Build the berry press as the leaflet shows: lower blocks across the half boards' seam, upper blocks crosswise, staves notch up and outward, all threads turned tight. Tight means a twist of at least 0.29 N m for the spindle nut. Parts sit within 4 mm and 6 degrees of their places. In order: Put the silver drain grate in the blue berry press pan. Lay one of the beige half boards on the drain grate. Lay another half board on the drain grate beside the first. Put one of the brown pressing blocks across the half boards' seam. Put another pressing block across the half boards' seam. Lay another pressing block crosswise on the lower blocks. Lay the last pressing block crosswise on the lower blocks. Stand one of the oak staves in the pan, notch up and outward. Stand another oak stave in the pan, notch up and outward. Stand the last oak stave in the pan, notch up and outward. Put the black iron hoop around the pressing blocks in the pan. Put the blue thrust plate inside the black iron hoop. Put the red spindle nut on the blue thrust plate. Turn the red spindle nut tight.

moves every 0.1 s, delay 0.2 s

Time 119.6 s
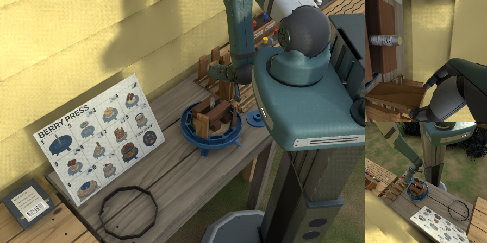C547 R538734531531571563411500545027t515516625i515573626m506544570e538610514

R495496491499500503500t501508499i501492499m500500497
R494496491499500503500m500500497
Rm500501498
R499499498
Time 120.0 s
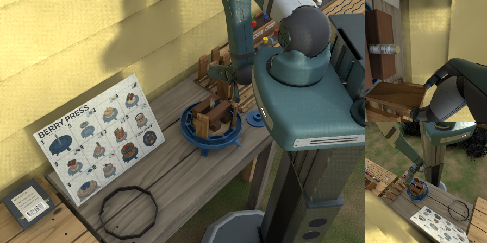C547 R536733527529573562411497545026t515517624i515572625m506544567e536610513

hold
hold
R499504498
R497508496500499500500
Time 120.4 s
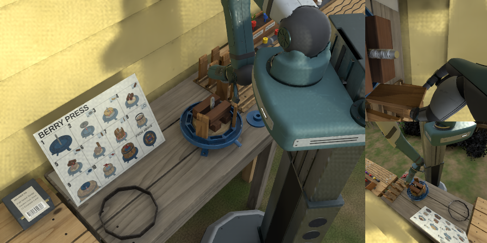C547 R535733527528573562411497545027t515517624i515572626m506545565e536610513

R497510495
R497510496500499500500
R498508498
R499506499
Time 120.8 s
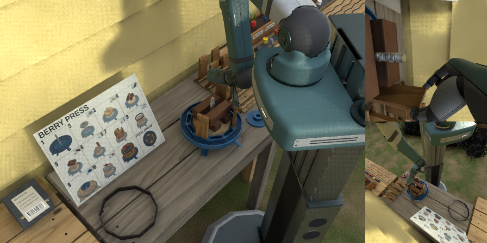C547 R534736525527573562410497544027t515517624i515572626m506545565e534614513

hold
R500501499
R500502499
R500505500
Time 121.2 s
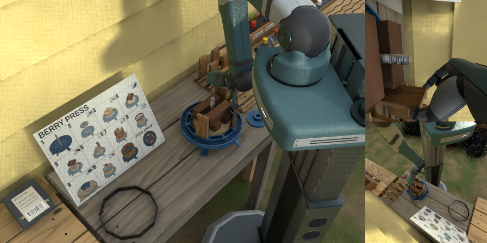C547 R534738525527574562410496543027t515517624i515572626m506545565e534616513

R500506500
R500506500
R500505500
R500505501
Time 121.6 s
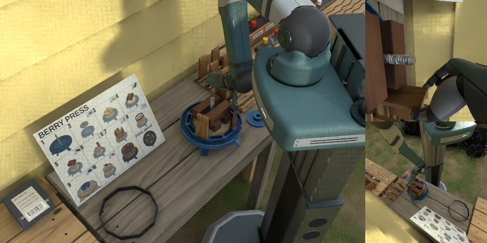C547 R534740525527573562410496543026t514517624i515572626m506545565e534618513

R501505501
R501506501
R501507501
R501507501
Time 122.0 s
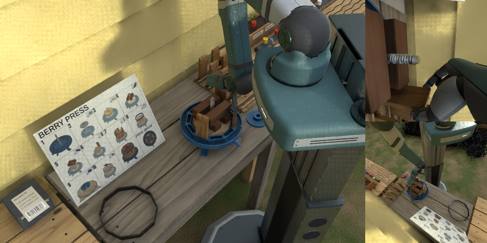C547 R534742525527573562410497544026t514517624i515572626m506545565e534619513

R501506501500500500500
R501504501
hold
R501502500500500500500
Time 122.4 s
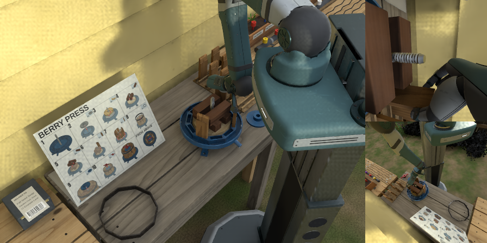C547 R535743526528573562410496544026t514517624i515572626m506545565e534621514

Rt503508499m500500499
hold
R500501500
R500499499
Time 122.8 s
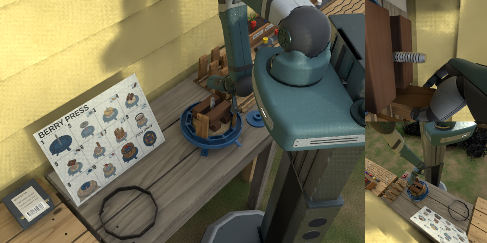C547 R535744526528573563410496544026t514517624i515573626m506545565e535621514

R500496500
R501493502500501500500
R502491503
R502491505500501500500
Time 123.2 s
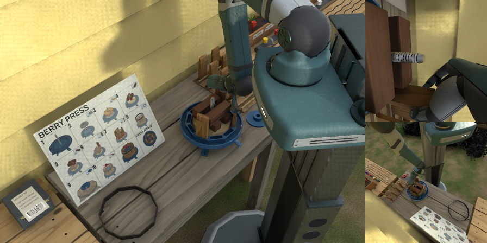C547 R535742526528573562410496544026t516517624i515573626m506545564e535620514

R503492506500502500500
R502495504
R501498501
hold
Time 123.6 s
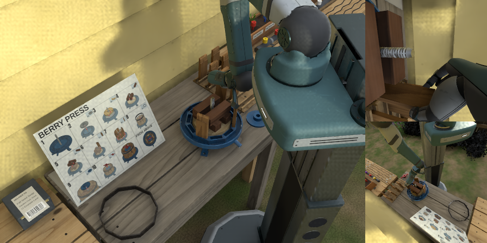C547 R536739528529573562411496546026t516517624i515573626m506545564e536616514

hold
R500496500500499499500
R500493500500498497500t499507499
hold
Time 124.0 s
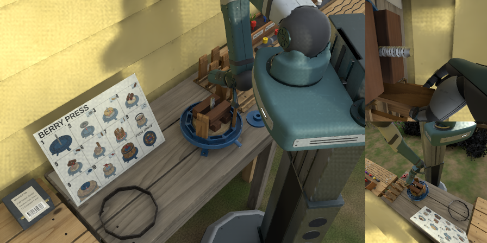C547 R536739528529573562411497545026t516517624i515573626m506545564e536615514

hold
hold
R499504498500499500500
R498508496
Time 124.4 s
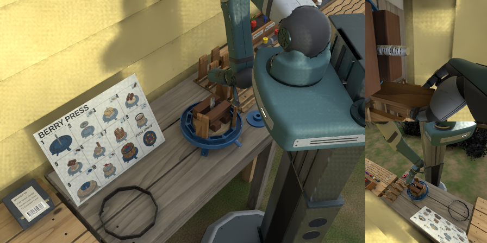C547 R536737528529572562410499544027t515517624i515572626m506545564e536614514

R498510495501499500500
R498509496501499500500
R499508497500499500500
R499506499
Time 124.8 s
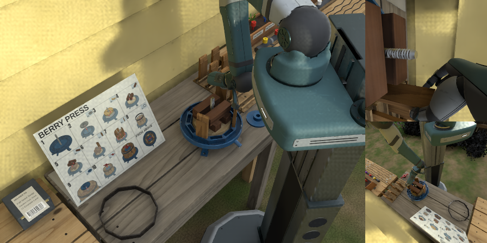C547 R535741526528572563410498543027t515517624i515572626m506545564e535618514

hold
R500501500
R500502499
R500505499
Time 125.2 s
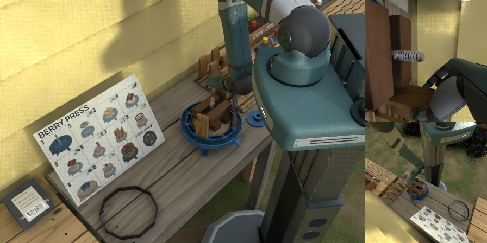C547 R535743526528572563409498542027t515517624i515572626m506545564e535620514

R500506500
R500506500
R500505500
R500505500t503508500
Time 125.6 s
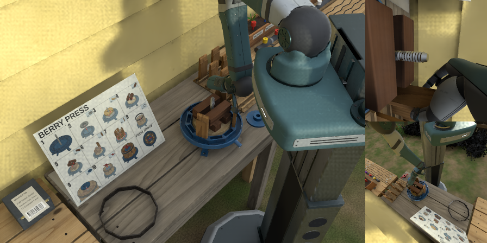C547 R535745526528572563409498542027t513517624i515572626m506545564e535622514

R500505500
R500506500501499500500
R500507500
R500507500501499500500
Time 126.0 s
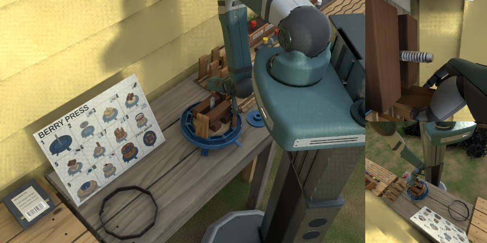C547 R535746526528572564409498542027t514517625i515572626m506545564e535624514

R500506500
R500504500
R500503500500500500500
hold
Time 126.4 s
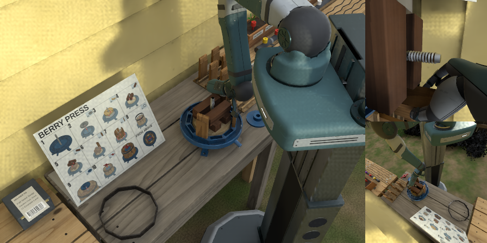C547 R535748526528571565409498542027t514517625i515572626m506545564e535627513

hold
hold
R500497500
R500493500
R501489502
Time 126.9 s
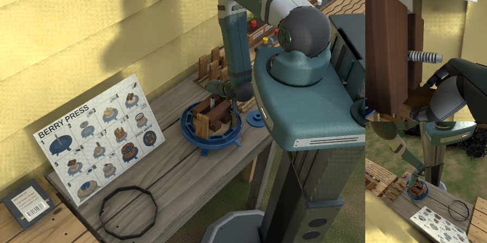C547 R535748526528571565409498542027t515517625i515572626m506545564e535626513

R502486505500501500500
R503485507500502500500
R503486507
R503492504
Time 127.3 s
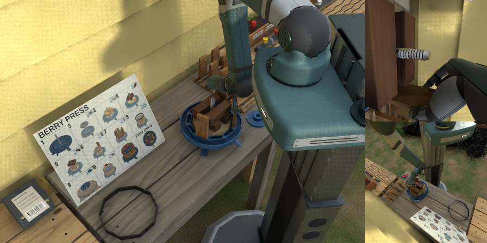C547 R536742528529571564410498543027t516517625i515572626m506545564e536621514

hold
hold
hold
R499504497
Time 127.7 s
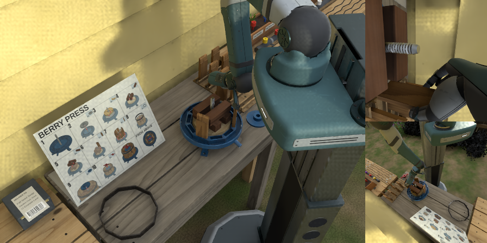C547 R536741528530571564410498543027t516517625i515572626m506545564e536618514

R497508494500499500500
R497511492500498500500
R497511493
R498510496t499508499
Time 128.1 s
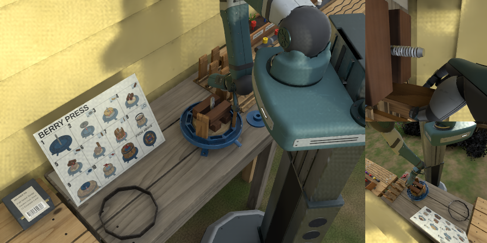C547 R535743527529571565409498542027t516517625i515572626m506545564e535622514

R499507499
R500504499
hold
R499502500
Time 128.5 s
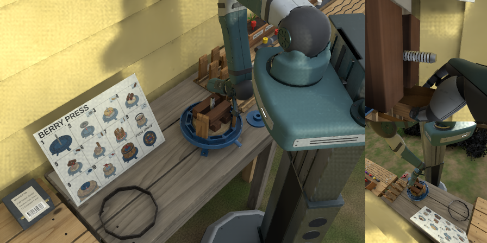C547 R535747525528571565409498542027t515517625i515572626m506545564e535625513

R499504500
R500506500
R500506500
R500505500
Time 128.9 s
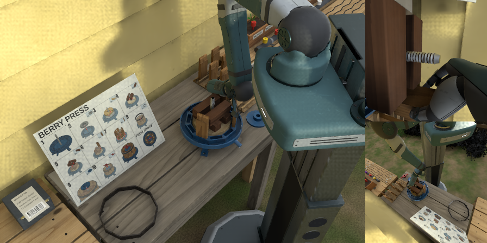C547 R535748526528571565409498542027t515517625i515572626m506545564e534627513

R500503501
R500504501499500499500
R499505501
R499504501499500500500
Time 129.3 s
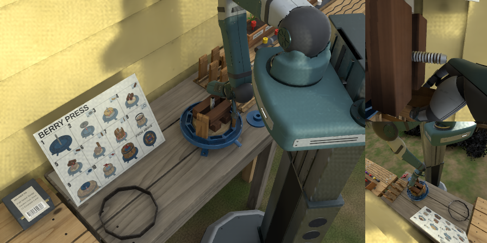C547 R535750526528571564409499541027t515517625i515572626m506545564e535628513

R500503501499500500500
hold
hold
hold
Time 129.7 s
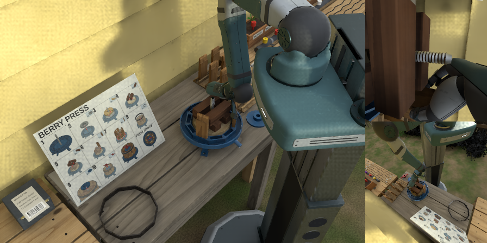C547 R535752526529572564409499542027t515517625i515572626m506545564e535629513

R500496500
R500492500
R501488502500501500500
R503486505
R503485507500502500500
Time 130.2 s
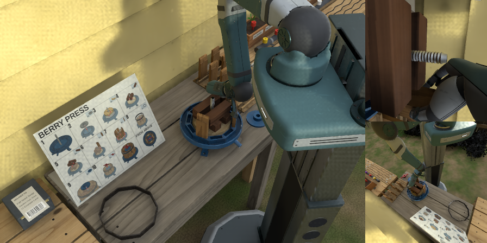C547 R535748527529572563409499542027t515517625i515572626m506545564e535626514

R503487506
R502492504
hold
R501499500
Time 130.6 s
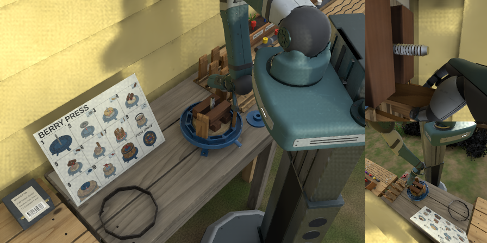C547 R536744529530572563410499544027t515517625i515572626m506545564e536620514

hold
R500500500
R498503496500499500500
R496506492500498500500
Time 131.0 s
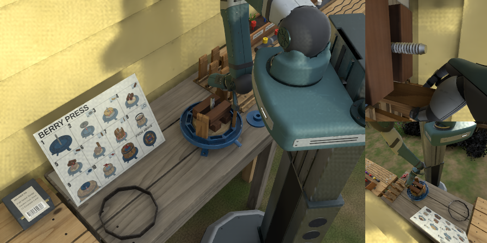C547 R536744529530572563410499544027t515517625i515572626m506545564e536620514

R496508493500498500500
R497507495
R498504498
R499502499
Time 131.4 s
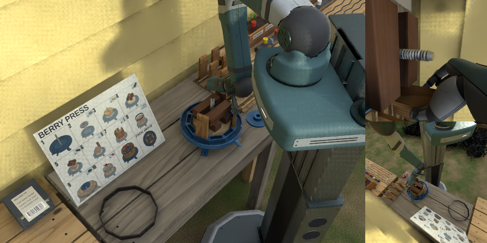C547 R535747526529572564409499542027t515517625i515572626m506545564e535624514

R500503500
R500504500
R500505500
R500505500
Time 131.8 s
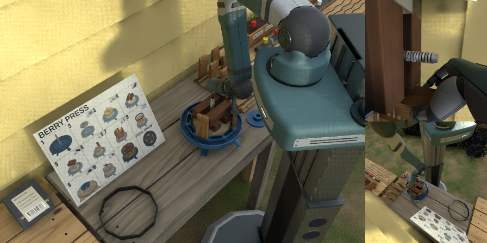C547 R535748526528572564409499541026t515517625i515572626m506545564e534625513

R500504499
Rt503508499
hold
hold
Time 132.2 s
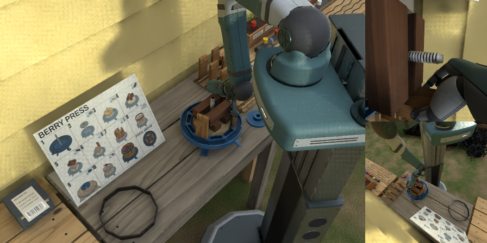C547 R535749526528572564409499541026t514517625i515572626m506545564e534626513

R500499500t503511499i501489498
R500496500t503512498m500500499
R500496501i501488497
R501497501t501512498
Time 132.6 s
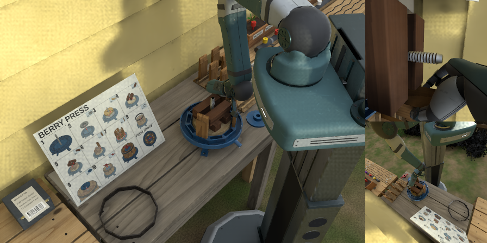C547 R535748526528572564409499541026t516517625i515572626m506545564e534626513

Rm500501499
hold
R500502500t500512499
R500504500
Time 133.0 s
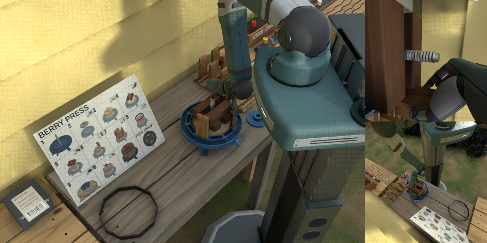C547 R535748526529572564409499542027t516517624i515572625m506545563e535625514

R500504500
R500504500
hold
R500502500
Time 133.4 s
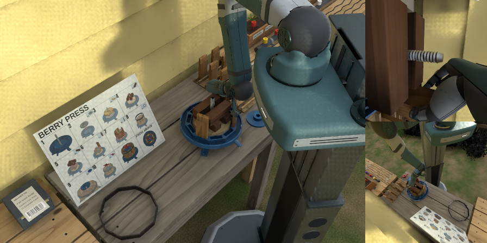C547 R535749526529572564409499542027t515516625i514571625m506546563e535626513

hold
hold
R500498500
R499495500
R498496499t499513498
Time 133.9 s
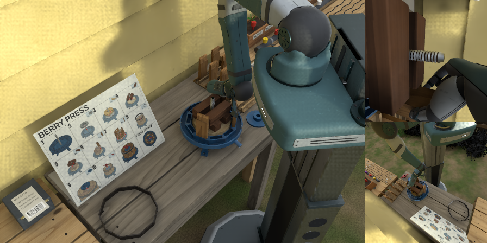C547 R535749526529572564409499542027t515516625i514571625m506546563e535626514

R498497498500499500500
R498499498
R499500499
R500502500
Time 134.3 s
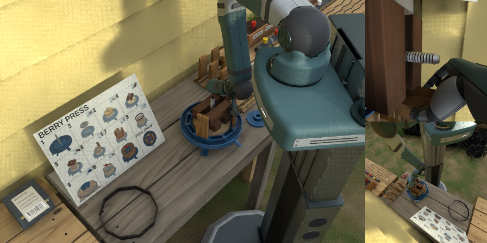C547 R534748526528572564409499541027t514516625i515571625m506546563e534625513

R500503500
R500504500
R500505499
hold
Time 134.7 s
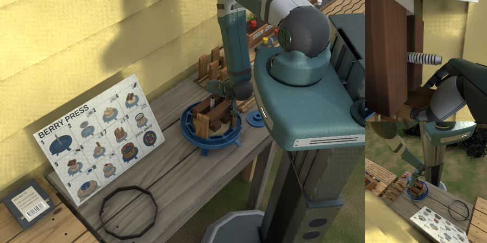C547 R534749526528572564409499541027t514516625i515571625m506546563e534626513

hold
Rt503513498
hold
R500501500
R500498500
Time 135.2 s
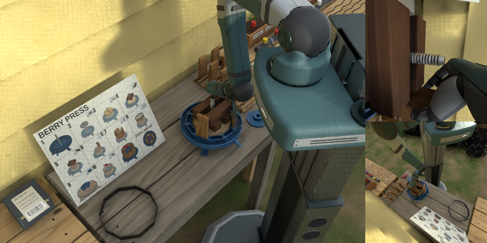C547 R534749526528572564409499541027t513516625i514571625m506546563e534627513

R500495500
hold
R500498499
R500499498
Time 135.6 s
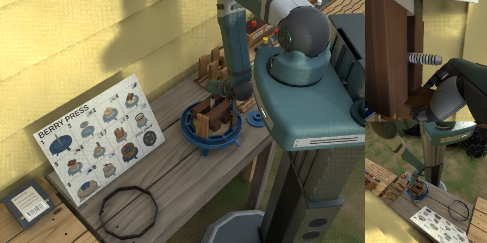C547 R534748526528572564409499541027t515516625i515571625m506546563e534626513

hold
R500502500
R500504500
R501505500
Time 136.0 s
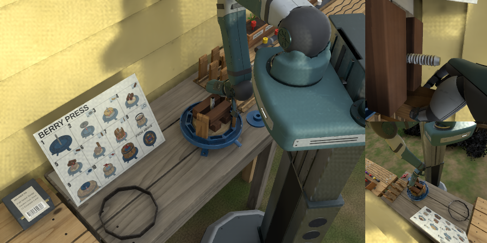C547 R534748525528572564409499541027t515516625i515571625m506546563e534626513

R501504499
R501504499
hold
hold
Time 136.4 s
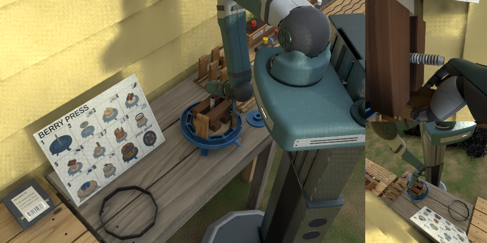C547 R534749525528571564409499541026t513518624i514572625m506546563e534627513

hold
R501496499
R501490501
R504486508500502500500
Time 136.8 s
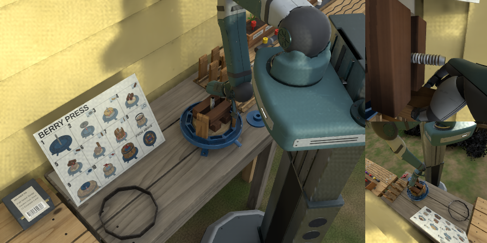C547 R535748525528572564409499541026t515517624i514572625m506546563e534627513

R507484514500504500500
R508485516500504500500
R507488514500503500500
R504493509500502500500
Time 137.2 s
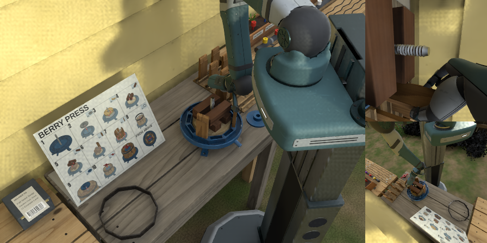C547 R537743530531572563410499545027t515517624i514572625m506546563e537619515

hold
hold
hold
R498502495500499500500
R496505491500498500500
